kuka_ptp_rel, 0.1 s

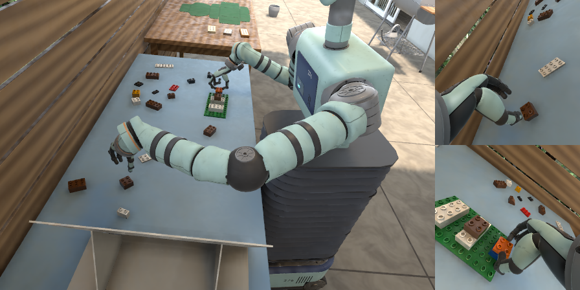R joints -13 28 33 128 81 -98 37, 329 -421 775, -5 22 -97, 98 -16 -8, 16, tips 14 19 91, 15 58 92, 5 38 53. L joints 78 46 -66 68 100 -54 5, 662 135 828, 0 0 -100, -71 70 0, 40, tips 13 -13 104, 18 -66 105, 3 -66 105. Torso joints 185. Base. Camera 485 764 1448, -11 -75 -65, -99 8 9

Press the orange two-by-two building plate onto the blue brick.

R: PTP_REL {A1 0.06, A2 -0.28, A3 0.19, A4 -0.54, A5 0.21, A6 0.58, A7 -0.85}
R: GRIP(1.7)
L: PTP_REL {A1 0.01, A2 -0.04, A3 0.00, A4 -0.07, A5 0.02, A6 -0.01, A7 -0.04}
L: GRIP(40.3)
